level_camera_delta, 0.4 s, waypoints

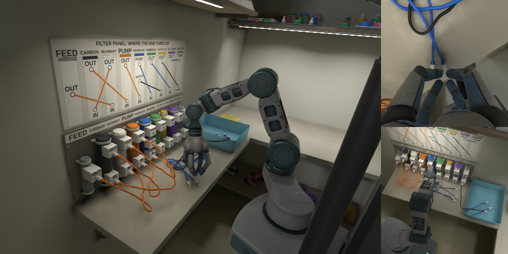R 74 556 808, 12 97 -21, 89 -20 -42, 18, tips 0 -18 158, 18 0 158, 0 19 158, -18 0 158. Base. Camera 1472, 3 40 92, 100 -8 0

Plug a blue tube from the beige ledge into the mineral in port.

R502541494482489496504t500497500i503500500m500502500r497500500 B500500500
